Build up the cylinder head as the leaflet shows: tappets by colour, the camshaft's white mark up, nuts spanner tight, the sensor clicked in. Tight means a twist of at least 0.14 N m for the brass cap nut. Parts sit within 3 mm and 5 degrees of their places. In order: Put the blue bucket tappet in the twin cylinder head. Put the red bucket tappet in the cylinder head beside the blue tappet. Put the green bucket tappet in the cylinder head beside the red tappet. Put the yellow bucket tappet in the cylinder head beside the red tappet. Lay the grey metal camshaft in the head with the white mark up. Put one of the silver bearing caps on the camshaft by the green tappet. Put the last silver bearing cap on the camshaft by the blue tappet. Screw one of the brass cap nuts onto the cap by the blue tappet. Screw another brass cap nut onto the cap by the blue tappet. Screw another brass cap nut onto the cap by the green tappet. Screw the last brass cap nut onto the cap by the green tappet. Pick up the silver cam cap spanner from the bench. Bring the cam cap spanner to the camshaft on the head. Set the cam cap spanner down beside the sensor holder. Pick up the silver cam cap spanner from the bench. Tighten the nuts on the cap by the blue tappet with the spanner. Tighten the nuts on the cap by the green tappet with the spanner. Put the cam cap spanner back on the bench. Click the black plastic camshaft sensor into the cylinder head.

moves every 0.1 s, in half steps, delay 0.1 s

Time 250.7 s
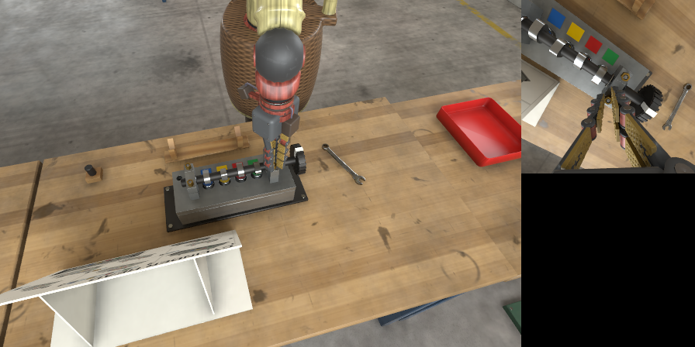C554 R506641360500600500572500570012e506499436

R498498504501628498500
R498498504501628498500
R498498504501628498500
R498498504500630500500
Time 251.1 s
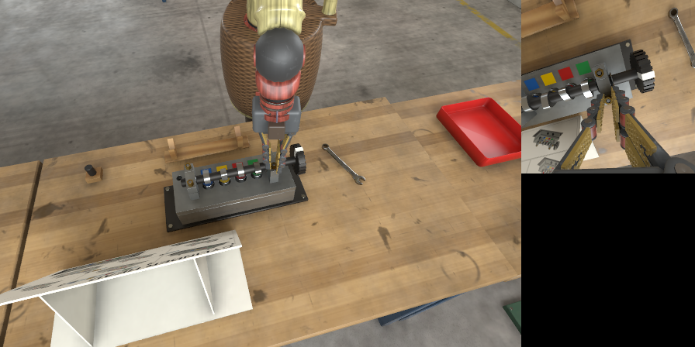C554 R507641360500600500599500488012e506499437

R497498503500630500500
R497498503499628497500
R496498505499628497500
R496498505498628499500
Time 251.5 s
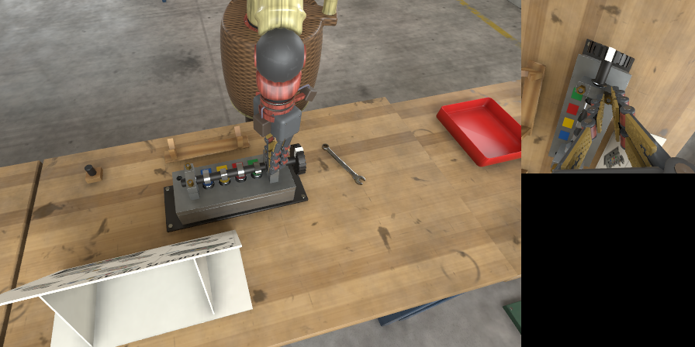C554 R507641360500600500553500415012e507499436

R496498505500628500500
R496498505500628500500
R496498505501630498500
R496498505501630498500
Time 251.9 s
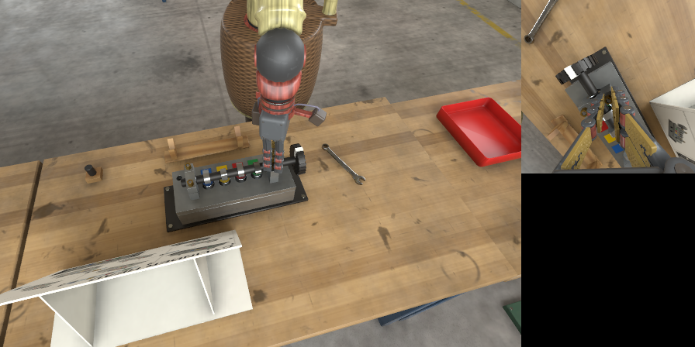C554 R507641360500600500467500406012e507499437

R495498507500628500500
R495498507500622500500
R497498507500594500500
R497498507502562501500
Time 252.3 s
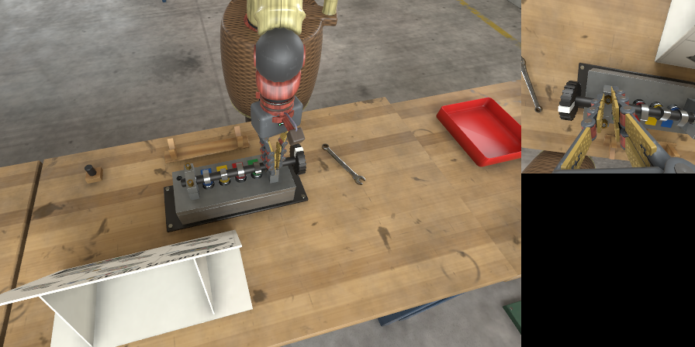C554 R507641360500600499406500465012e506499437

R497498507502530501500
hold
hold
R497498507503498499510
